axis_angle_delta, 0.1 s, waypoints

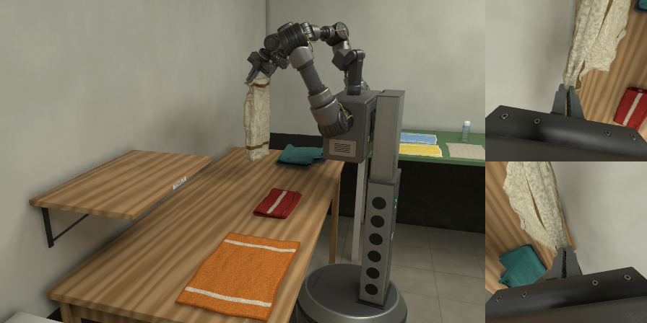R 515 -93 529, 57 0 -82, 82 0 57, 4. L 512 132 529, 58 0 -82, -82 0 -58, 5. Base. Camera -377 1922 765, 44 -84 -31, -89 -46 -2

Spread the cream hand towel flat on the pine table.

right position: -0.1 -0.1 0.0; rotation: -0.61 -0.62 -0.50 0.3; gripper: 0.2
left position: -0.1 0.1 0.0; rotation: -0.95 0.10 0.28 0.3; gripper: 0.0
base: 0.0 0.0 0.0
